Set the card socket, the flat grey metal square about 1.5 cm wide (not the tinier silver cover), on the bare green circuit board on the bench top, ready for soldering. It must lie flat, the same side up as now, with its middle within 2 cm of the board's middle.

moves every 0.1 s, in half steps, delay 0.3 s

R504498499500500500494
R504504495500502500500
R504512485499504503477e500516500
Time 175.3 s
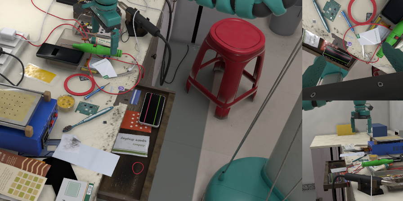C546 R489731532500600500446500584110e543673543

R507528464499508506500e502534499
R510546443497514507464e508548490
R510556428497518507500
R511562423496518508481
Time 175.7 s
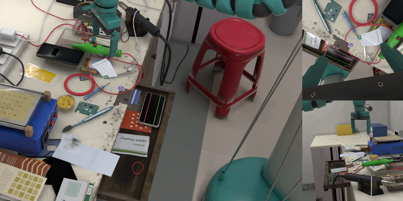C546 R490735529499600500449499586087e543677543

R512564425497518509500
R512568427497520509489
R508570430497520509500
R511574433497520509500
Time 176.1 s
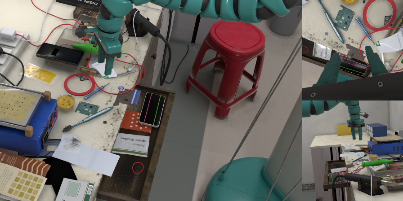C546 R492748513493600498461499592049e547688536

R510576438497518509500
R508576447497518509500
R504562459497514509500
R503542476497510507500
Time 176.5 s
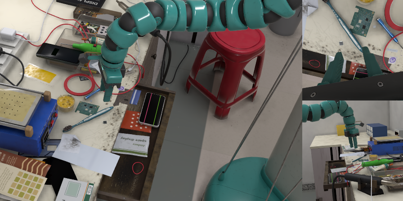C546 R493765499488599498475499597038e551698525

R504520488
R501506494499502503500
hold
hold
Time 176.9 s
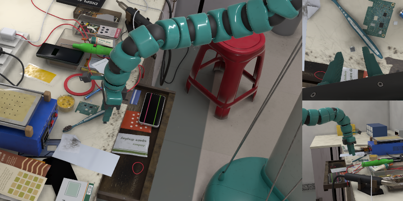C546 R494775493484599497483500599038e554704520

hold
hold
R503496501
R503494501
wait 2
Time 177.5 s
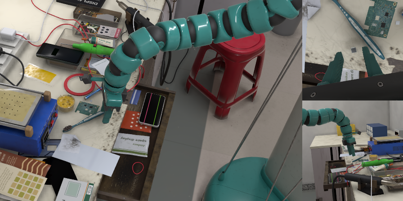C546 R494775493483599497483500599038e554704520

R503498498500500500487
R503500498
R502504499
R500508500
R502510499
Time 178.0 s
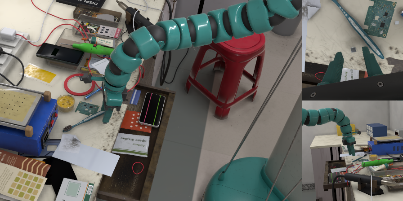C546 R494775493483599497483500599038e554704520

R503510501501500502500
R503510501
R501510502
R501510502
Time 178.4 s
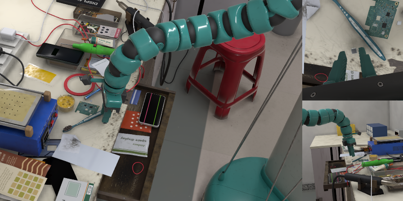C546 R494777492483598497483500599025e554705519

R502508499
R503508498
R502508499
R502508499
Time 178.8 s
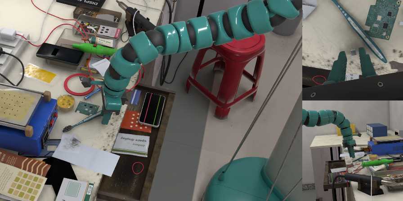C546 R493780493483599498483500599025e554706518

R502508499
R503506501
R503504501
R504504499
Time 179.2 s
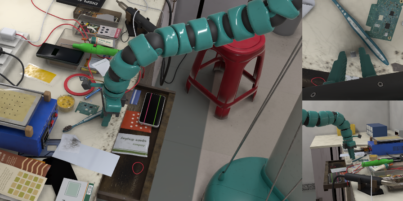C546 R493782493483598497483500599025e554706517

R504504499
R503498501
hold
hold
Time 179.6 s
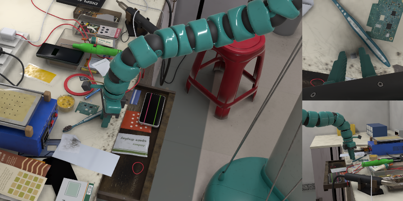C546 R493783493482598497483500599025e554707516

hold
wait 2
R504498499498500501484
hold
hold
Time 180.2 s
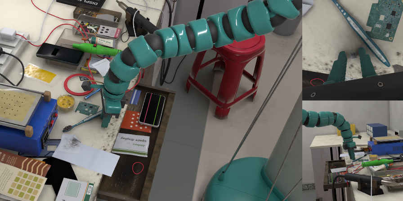C546 R493783493483598497483500599025e554707516

hold
hold
hold
hold
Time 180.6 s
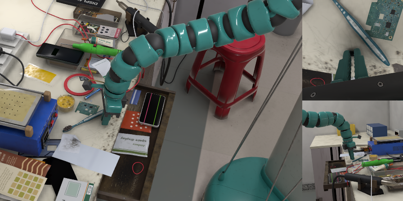C546 R494783493482598497483500599008e555707517

hold
R501496497
R499492498500502500517
R497488499501512494500
R497488499502526492500
R496492498502532489500
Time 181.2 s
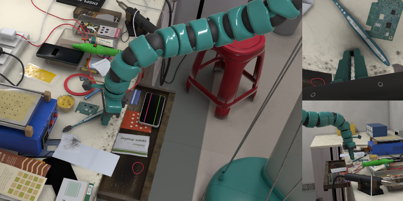C546 R493783493483598497483500599008e554707517

R497494495501530490500
R502496499500518493500
R503496498501506497500
hold
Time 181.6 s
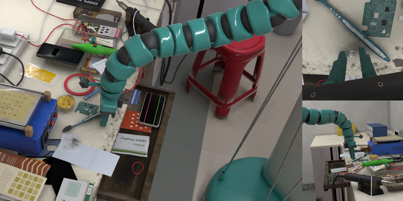C546 R492781493489599500502500600025e549701509

R503498501
hold
hold
R503498501500500500493
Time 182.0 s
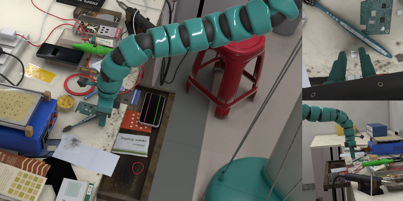C546 R492781493491600501507500600025e549700508

R503502501500502500500
R503504501
R504504499
R503502501
R503502501
R503502501
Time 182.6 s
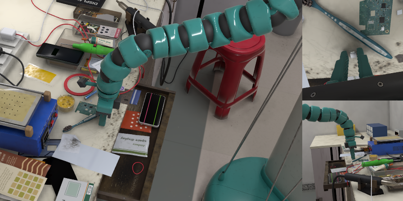C546 R492782493492600501508500600018e549700507

R503504501
R503504501
R503498501
hold
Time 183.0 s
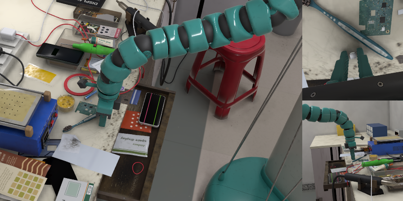C546 R492783493492600501508500600018e548700507

hold
hold
hold
hold
R502498499501500502495
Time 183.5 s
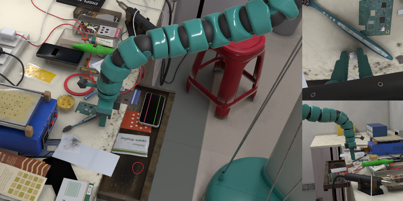C546 R492783493492600501508500600018e548700507

hold
hold
hold
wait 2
R503498501500500500496
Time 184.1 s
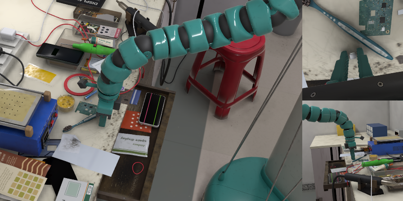C546 R492783493491600501508500600014e549700507

hold
hold
hold
R502488499
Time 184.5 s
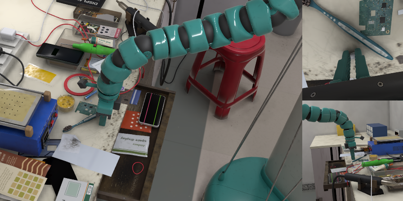C546 R492783493491600501508500600011e549700507

R501474502500502500500
R496456508500506500500
R486446519498510501500
R467456537498514501500
R456480549499514498500
